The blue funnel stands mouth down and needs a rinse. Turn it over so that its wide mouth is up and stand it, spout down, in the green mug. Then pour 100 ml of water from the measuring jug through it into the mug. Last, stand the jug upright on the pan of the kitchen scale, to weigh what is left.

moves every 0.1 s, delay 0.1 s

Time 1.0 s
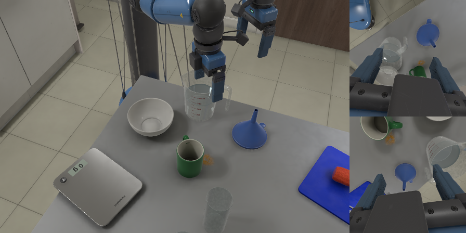C548 R523657414507600497461505592094e479624480 L556646447499600496546497411094e544615523

hold
R500502500 L500502500
R500509500e500509500 L500509500e500509500
R500518500e500519500 L500518501e500519500
R500522500e500523500 L500523501e500523500
R500521500e500521500 L500521499e500521500
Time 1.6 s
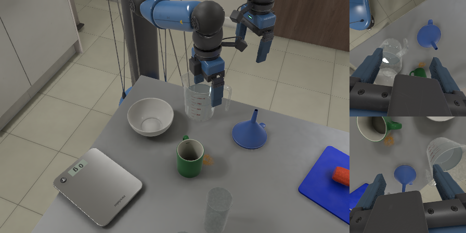C548 R523663415507600497461505592094e479629480 L556652447499600496546497411094e544619523

R500517500e500519500 L500517500e500519499
R500509500e500512500 L500509501e500512499
hold
R499499501
hold
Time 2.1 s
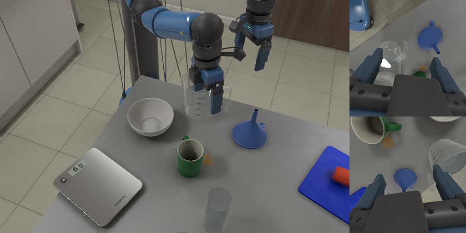C548 R523669414507600497461505592094e479636480 L556658446499600496546497411094e544627523

hold
L500500499500500500460
L501501499499502499460
L501502499498504498460
L502504497497508496500
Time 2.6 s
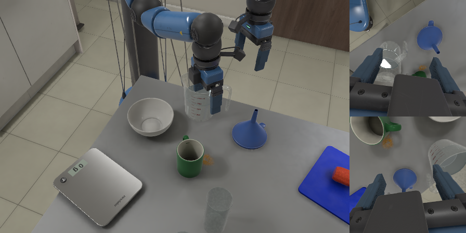C548 R523669414507600497461505592094e479636480 L556658446499600495544495410094e544627523

R500499501 L503505495496512495460
L504507494495514494500
L505508492495515493500
L505508491494516493500
L505508490494516492500
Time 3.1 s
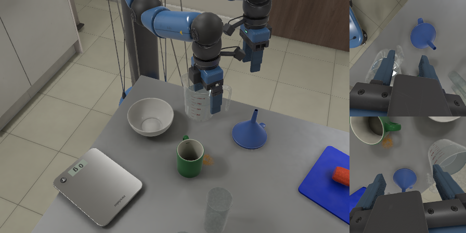C548 R523669414507600497461505592094e479636480 L559662443508599485520484403049e542630525

L505509490494516492500
L505508490494516493500
L505508491494515493500
L505508491494515493500
L505509491494516493500
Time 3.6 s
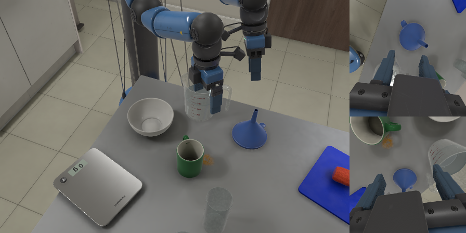C548 R523669414507600497461505592094e479636480 L561667437515594471487472405049e541635529

L505508491494516493500
L505508492494516493500
L504508493494515492500
L504507493494515492500
L504507493494516493500
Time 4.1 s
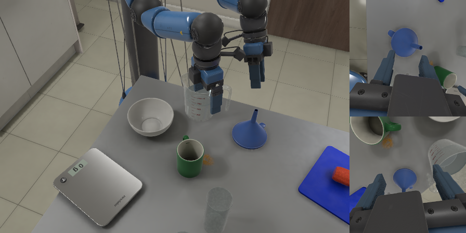C548 R523669414507600497461505592094e479636480 L564672432517588456455467417049e541641534

L504507494494516493500
L503507495494516493500
L503507496494516493500
L503507497495515493500
L502506497495515493500
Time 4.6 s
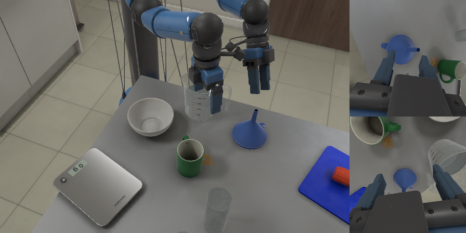C548 R523669414507600497461505592094e479636480 L566676429512580442428467439049e543646539

L501506497494516493500
L501505498494516493500
L501505499494516493500
L500505499494516493500
L499505500494515493500
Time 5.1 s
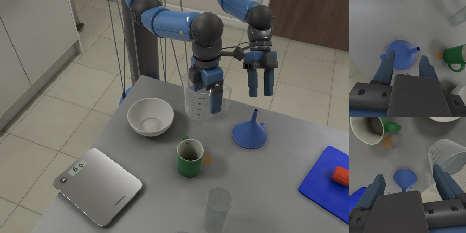C548 R523669414507600497461505592094e479636480 L567679428503572431409473468049e545650544

L499505500494515493500
L499504499494516492500
L499505499494516492500
L498505499494516493500
L498504499494516493500
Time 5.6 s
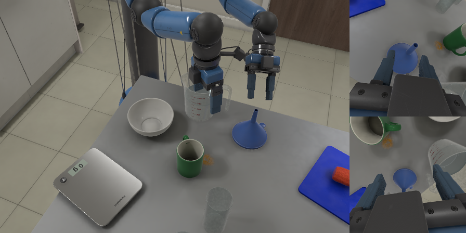C548 R523669414507600497461505592094e479636480 L566682427491564424401485499049e547652548

L497504498495516493500
L497503497495515493500
L497503497495513494500
L497502497497509496500
L498501498498505498500
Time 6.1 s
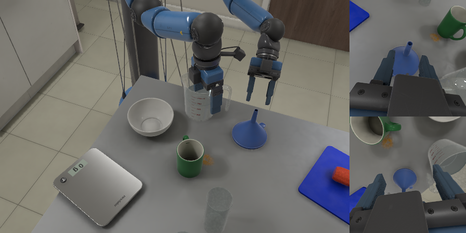C548 R523669414507600497461505592094e479636480 L565684426477559422404498527049e550650547

L499500500499503499500
hold
hold
hold
L499502496
L498505492
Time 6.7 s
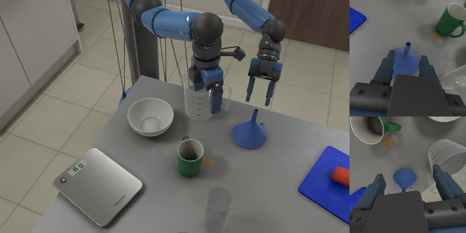C548 R523669414507600497461505592094e479636480 L564684426475558423405500530049e550649546

L496509488
L495512484
L494513482
L494512482500500500466
L496510486
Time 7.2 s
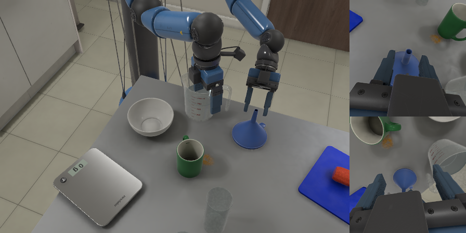C548 R523669414507600497461505592094e479636480 L562690418475558423405500530049e551643538

L497506492
L498503497
hold
hold
hold
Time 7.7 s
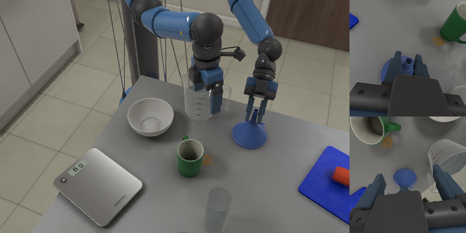C548 R523669414507600497461505592094e479636480 L561693414475558423405500530020e552637533

hold
hold
R501499500501501498460 L500493500
R503498500502502495460 L501485500500499500500
R505497498504503492460 L501474499500497504500
R508497497506504488500 L502465498499495508500
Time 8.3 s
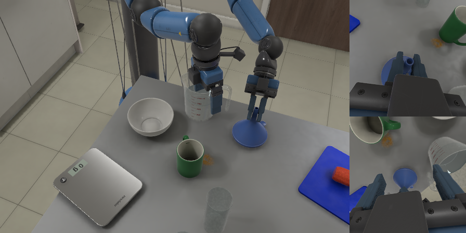C548 R524669414510599499462505592094e478636479 L561690414476558423405500530019e551638534

R510496495507505485500 L507461494498493512500
R511496494507506484500 L512463490498492515500
R512495493507506484460 L516466486498491516500
R513495492508505484463 L518470486499491516500
R512494492508506484500 L519474486499490516500
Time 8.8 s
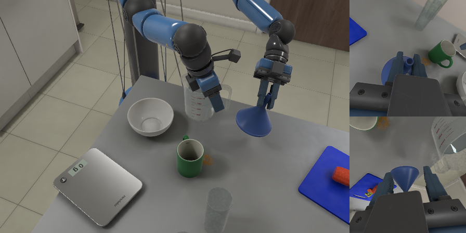C548 R529667411537593509472502596054e473634475 L566670409474550418404477517019e554636533

R511494493507506484500 L518478486499490516500
R510494493507506484500 L516481488499490516500
R510493493508506484500 L514484490499490515500
R509492494508506484500 L512487492499491515500
R507492494507506483500 L510489493499491516500
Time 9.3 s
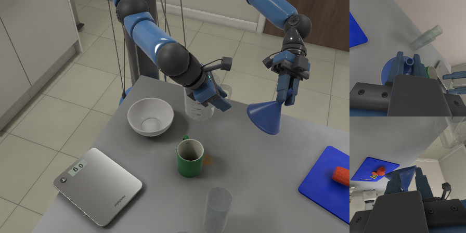C548 R536664407564575516483494598030e469632471 L575659402476541412414449500019e559627528

R506493495507506483500 L508491495499490516500
R506492496508506484500 L506492497499490516500
R505491497508506484500 L503494499499491516500
R505491499507506484500 L502494500499491516500
R504491499507506484500 L501495501500491516500
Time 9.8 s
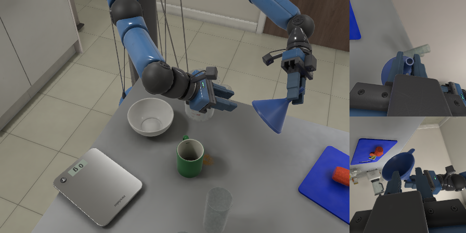C548 R540659404586549517490483598030e464634470 L579654399481533408435425487019e560626527

R503491499508506484500 L501494501500491516500
R503491500508505484500 L501493501499490516500
R504491501507505484500 L500494501499491516500
R505491501507506484500 L501492499500492515500
R505492501508506484500 L503492499500493513500
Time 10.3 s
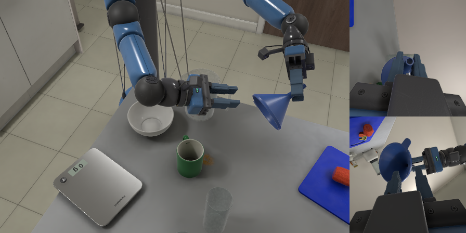C548 R542654404598519512494471596030e461638473 L580651400488527405464409478019e558631530

R506493501507505485500 L503493499500494509500
R506494501506505487500 L502496499500496506500
R505496500505504490500
R503498500503502494500 L501499500
hold
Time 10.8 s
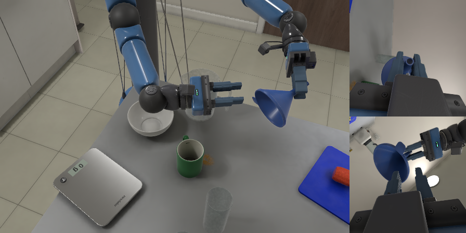C548 R545651404600492503494461592030e461642477 L581649399493526404481405476019e557632530

R500499500
L500499501
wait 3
R500499501
hold
hold
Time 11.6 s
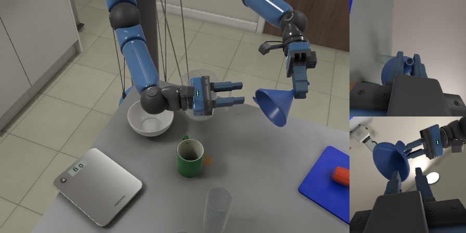C548 R545651404599490502494460592030e462642477 L581648399493526404481405476019e557632530

R500499501
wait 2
R504499501
R509499501
R515498501500500499500
R519498501
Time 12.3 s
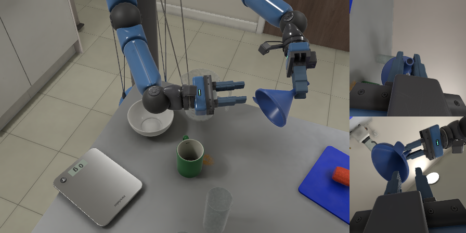C548 R547650404599490502494460592030e463642477 L581648399493526404481405476019e557632530

R521498501
R521498501501500500470
R516497501
R510498501
R505499500
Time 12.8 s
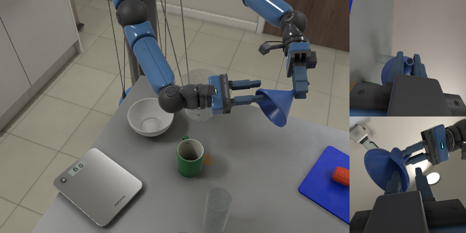C548 R558649404599489502494460591030e468637475 L581648399493526404481405476019e557632530

R501499500
hold
hold
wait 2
L500499500500500500517
hold
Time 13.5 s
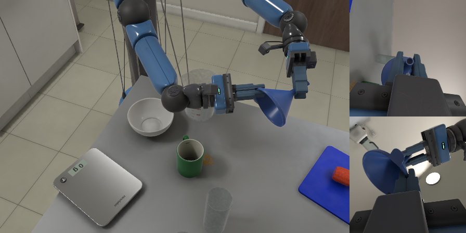C548 R559649404599489502494459591005e469636474 L581648399493526404481405476019e557632530

hold
hold
hold
hold
L500499503
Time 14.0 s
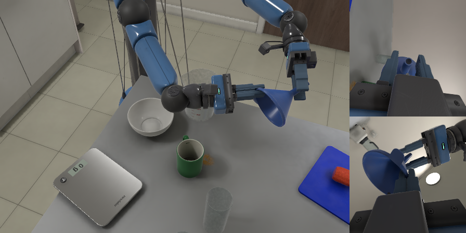C548 R559649404599489502494460591005e469636474 L581648399493526404481405476036e557632530

L500498509
L501496518
L502492530
R499499501499500501500 L508488536
R497500501498500503500 L518484537
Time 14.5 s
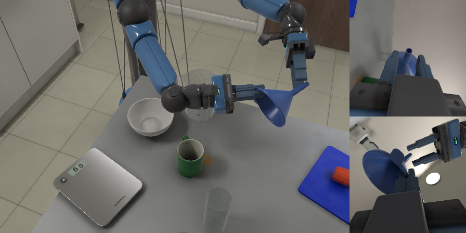C548 R559649404599489502494460591005e469636474 L582646409493526404481405476036e556640537

R494501500496499506500 L528482534
R490502500493499509500 L535482529
R486503499491499512500 L536482525
R483504499490499514500 L531484524
R480503498490498514500 L524487520
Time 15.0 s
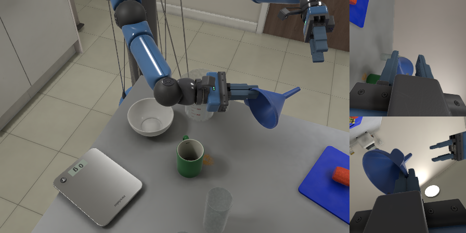C548 R554651404600506504498470595005e466639476 L599636426493526404481405476036e562645546

R479502499490498515500 L515491513
R479502499489498515500 L508495507
R479502499489498515500
R479502498489498515500 L500499500
R478501497489499515500
